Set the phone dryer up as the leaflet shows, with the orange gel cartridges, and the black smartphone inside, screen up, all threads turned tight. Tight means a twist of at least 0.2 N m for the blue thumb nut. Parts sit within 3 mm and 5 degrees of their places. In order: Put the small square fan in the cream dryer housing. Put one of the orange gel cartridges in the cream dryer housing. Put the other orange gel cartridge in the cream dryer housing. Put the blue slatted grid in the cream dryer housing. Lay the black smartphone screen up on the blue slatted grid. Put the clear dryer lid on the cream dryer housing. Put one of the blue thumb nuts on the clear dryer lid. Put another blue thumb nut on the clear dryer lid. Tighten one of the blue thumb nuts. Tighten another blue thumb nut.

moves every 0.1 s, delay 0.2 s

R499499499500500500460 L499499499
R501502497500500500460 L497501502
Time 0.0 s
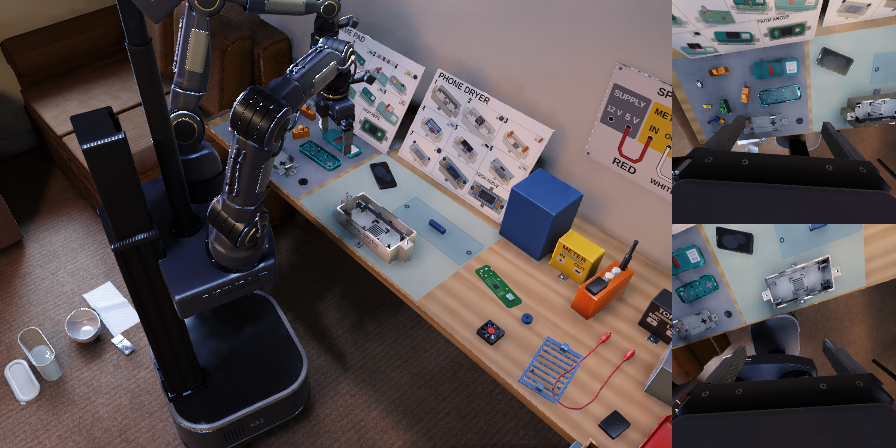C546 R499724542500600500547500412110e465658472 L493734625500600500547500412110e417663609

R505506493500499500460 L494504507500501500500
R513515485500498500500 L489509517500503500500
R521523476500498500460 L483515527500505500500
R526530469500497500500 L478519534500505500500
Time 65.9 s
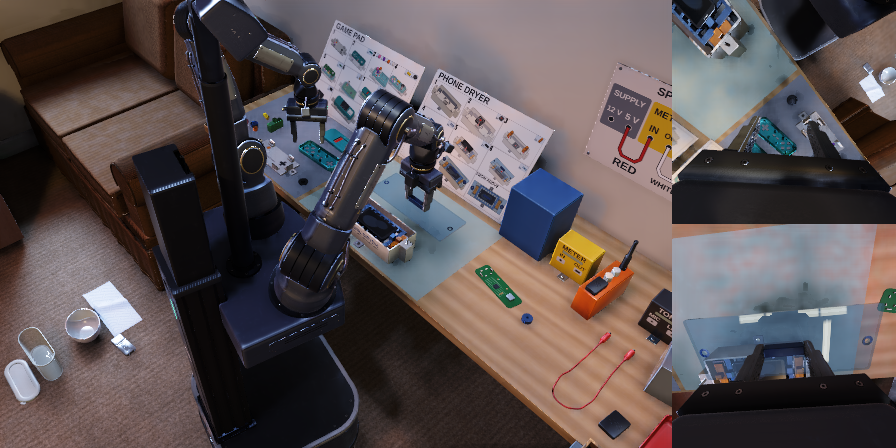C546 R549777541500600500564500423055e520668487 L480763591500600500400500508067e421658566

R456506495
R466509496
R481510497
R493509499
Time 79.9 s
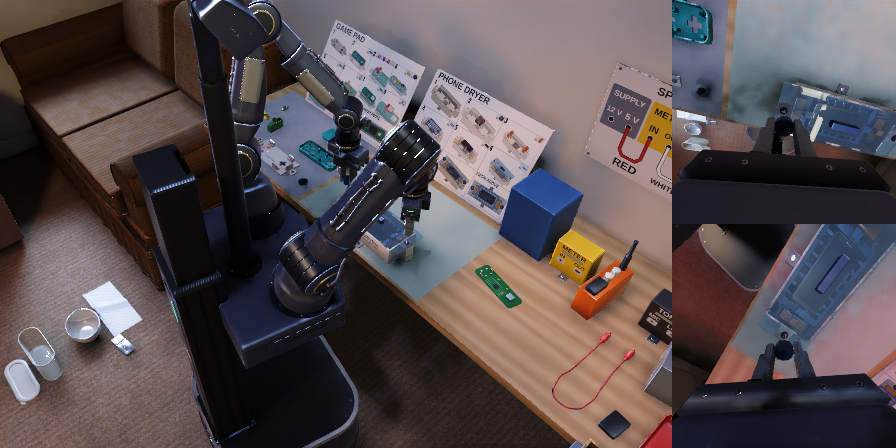C546 R547777516500600500516500599025e532667458 L507777562500600500577500436025e456660571

R499505500 L499505499
R499505499 L499505499
R499506499 L499505500
R499506500 L499506500
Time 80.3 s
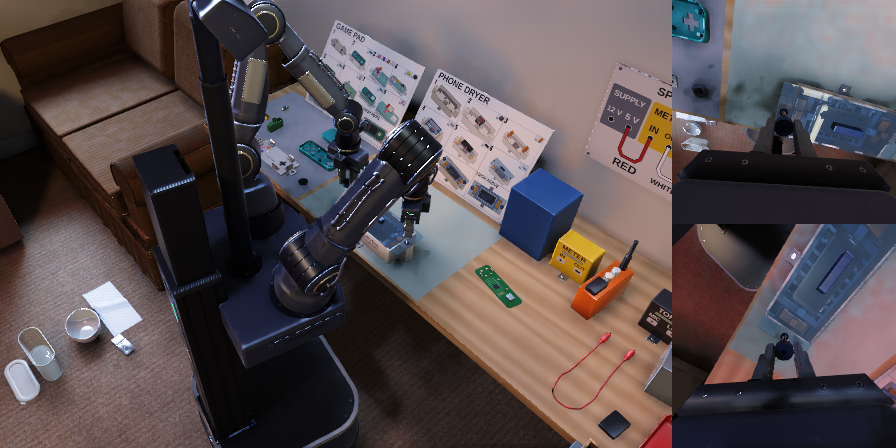C546 R547780516500600500516500599025e533668459 L507780562500600500577500436025e458661571

R499505500 L499505500
R499505500 L499505499
R499505499 L499505499
R500506499 L499506499
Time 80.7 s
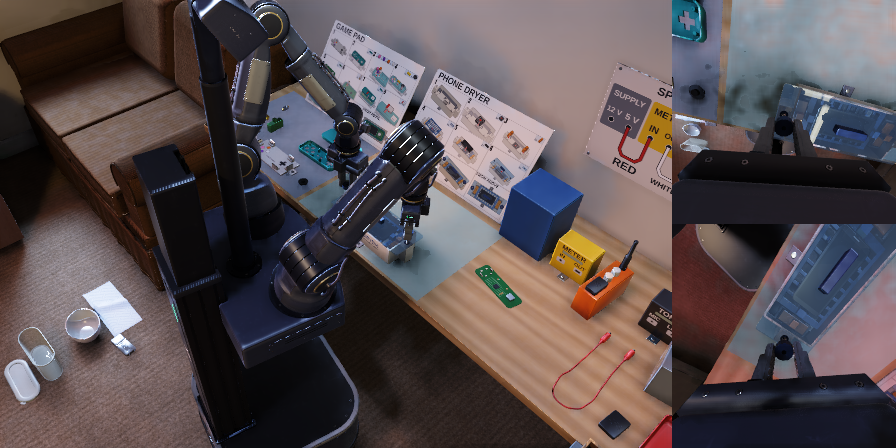C546 R547782516500600500516500599025e535669461 L507782562500600500577500436025e460662571

R500506499 L500505500
R499506500 L500505500
R499505500 L499505500
R499505500 L498506500
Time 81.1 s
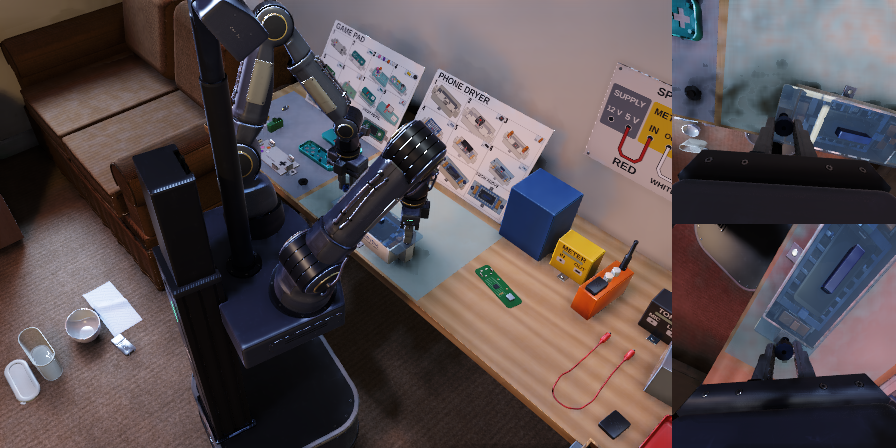C546 R547785516500600500516500599025e536670462 L507785562500600500577500436025e462662571

R499505499 L499506499
R499505499 L500505499
R499505500 L499505499
R499504500 L499504500
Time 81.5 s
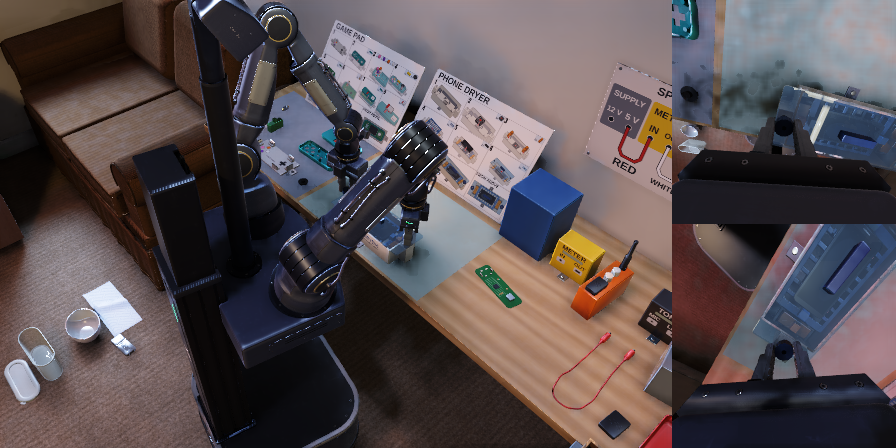C546 R547787516500600500516500599025e537671463 L507787562500600500577500436025e465663571

R499502500
L499500500
hold
hold
R499501499500522500500 L499500500500519500500
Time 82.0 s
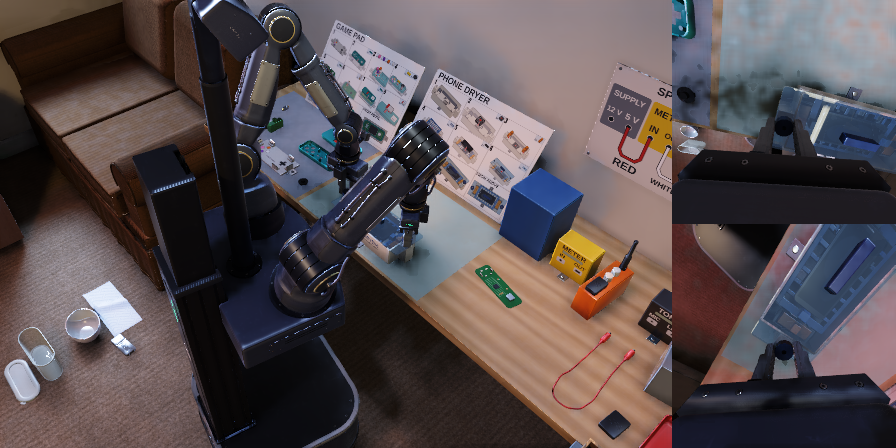C546 R547788516500600500516500599025e537671464 L507788562500600500577500436025e466664571

R499501499500544500500 L499500500500539500500
R499501499500555500500 L499500500500548500500
R499501499500555500500 L499500500500549500500
R499501499500556500500 L499500500500550500500
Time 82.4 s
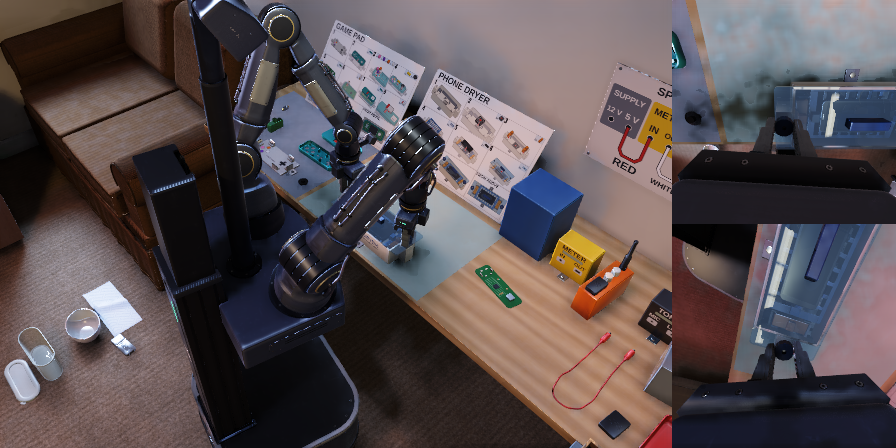C546 R547788516500600500560500580025e534670467 L507788562500600500544500410025e465665575

R499500499500555500500 L499500500500549500500
R499500499500556500500 L499500500500549500500
R499500499500556500500 L499500500501549500500
R499500499500556500500 L499500500501549500500
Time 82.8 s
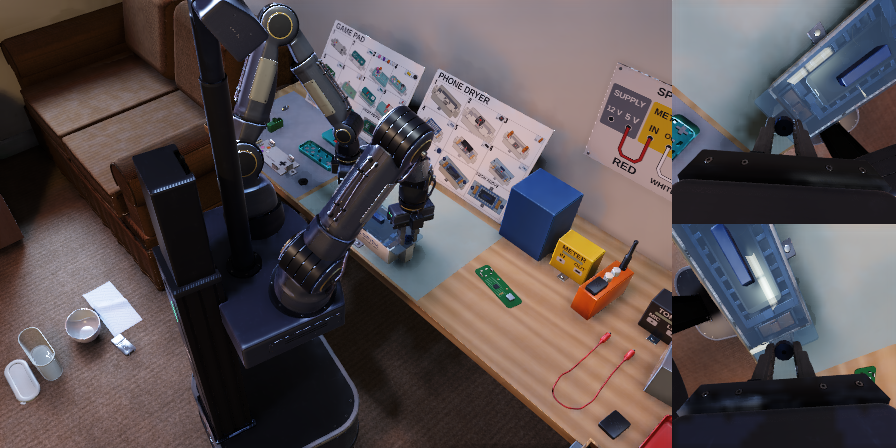C546 R547788516500600500600500504025e529667471 L507788562500600500466500406025e464667580

R499500499500555500500 L499500500500548500500
R499500499500555500500e484497518 L499500500500549500500
R499500499500555500500 L499500500500550500500
R499500499500555500500 L499500500500550500500
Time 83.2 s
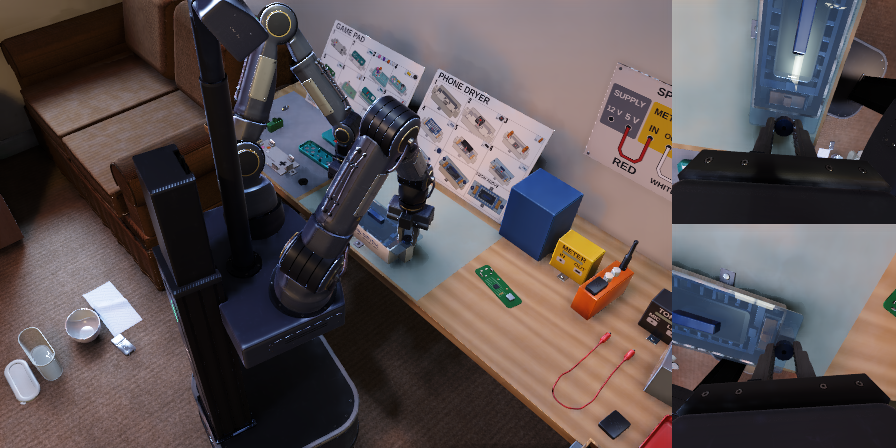C546 R547788516500600500580500440025e523665477 L507788562500600500419500441025e463669585

R499500499500555500500 L499500500501549500500
R499500499500555500500 L499500500501549500500
R499500499500555500500 L499500500500549500500
R499500499500555500500 L499500500500549500500e498510514
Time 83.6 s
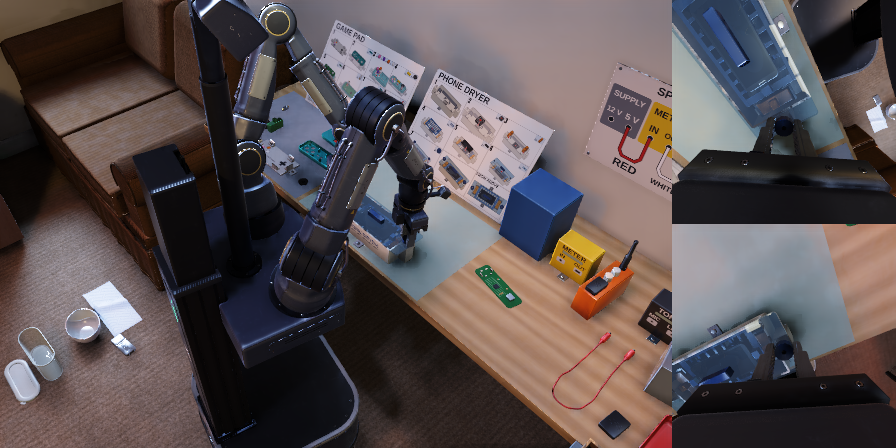C546 R547788516500600500505500400025e516665484 L507788562500600500401500516025e462672589

R499500499500555500500 L499500500500550500500
R499500499500555500500 L499500500500550500500
R499500499500554500500 L499500500500549500500
R499500499500554500500 L499500500500548500500
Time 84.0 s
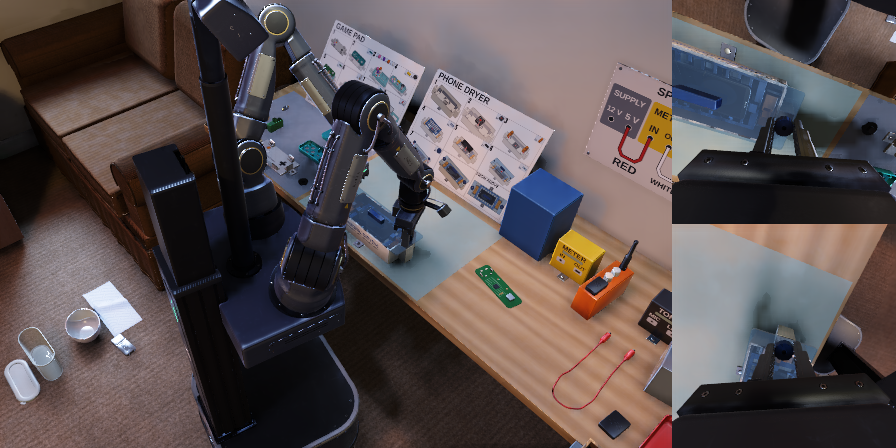C546 R547788516500600500440500420025e509665491 L507788562500600500429500571025e461675594

R499500499500554500510 L499500500500548500510
R499500499500555500500 L499500500500549500500
R499500499500547500500 L499500500500542500500
R499500499500511500500 L499500500500507500500
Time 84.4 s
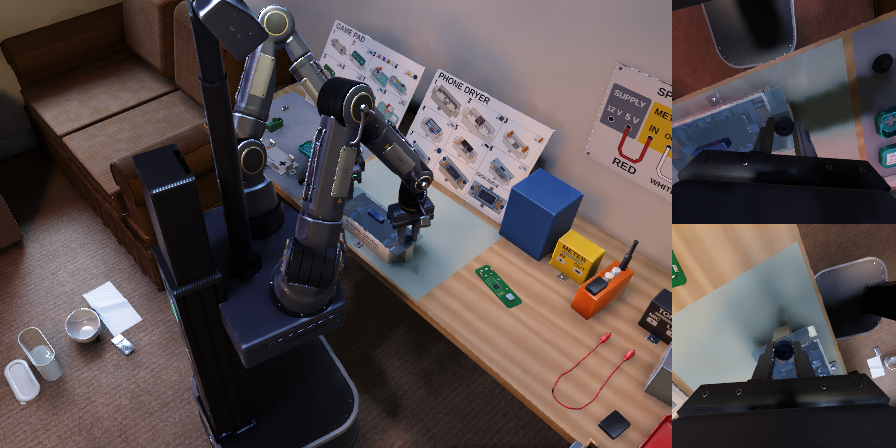C546 R547788516500600500401500485025e502667498 L507788562500600500491500600025e461679599

R499500499500470500500 L499500499500468500500
R500500499500447500500 L500499498500446500500
R500499499500443500500 L500499498500442500500e502491489
R500499500500443500500 L499499499500442500500
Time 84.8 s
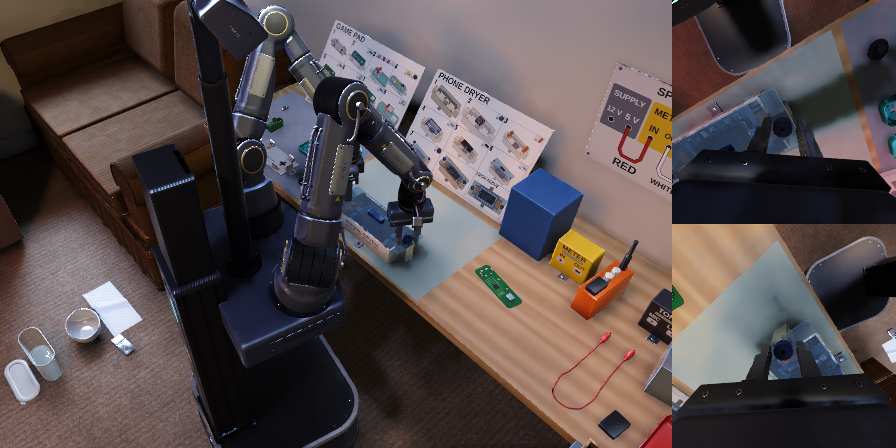C546 R547789516500600500406500465035e504667496 L507789562500600500466500594035e461677597

R499499499500443500500 L499499499500442500500
R500500499500444500500 L500499499501442500500
R499500499500444500500 L500499499501442500500
R500499500500443500500 L500499499500442500500
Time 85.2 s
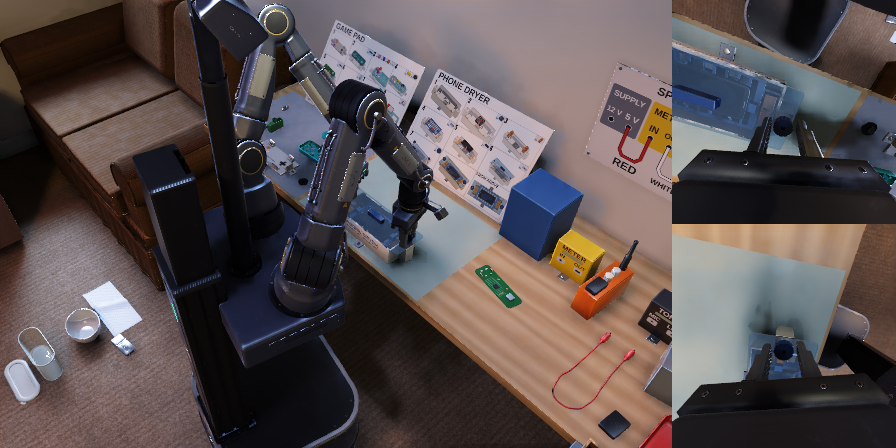C546 R547789516500600500460500408035e512665489 L507788562500600500408500540035e462674592

R499499499500443501500 L499499500500442500500
R499499499500444501500 L499500499500443500500
R499500499500443500500 L499499499500441500500
R500499499500444500500 L499499499500442500500e503494489
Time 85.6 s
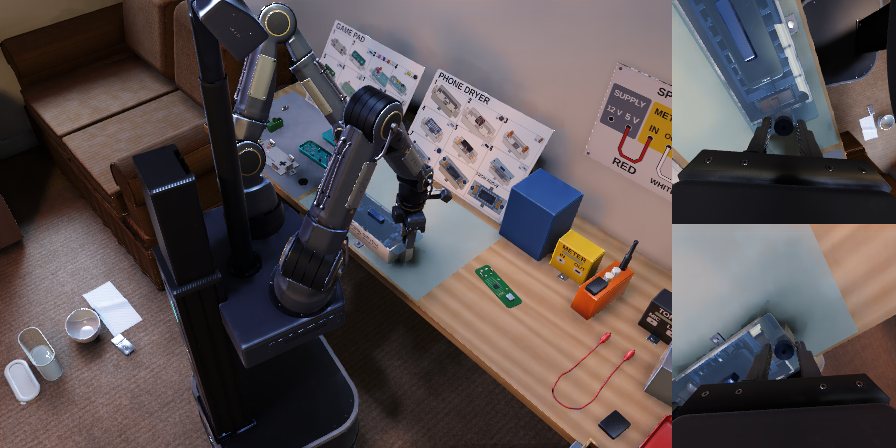C546 R547789516500600500540500408035e519665481 L507788562500600500409500459035e463670586

R499499499500443500500 L499499500500441500500
R500499500501443500500 L500500500500441500500
R499500500500444500500 L500500499500443500500
R499500499500443500500 L500499499500443500500
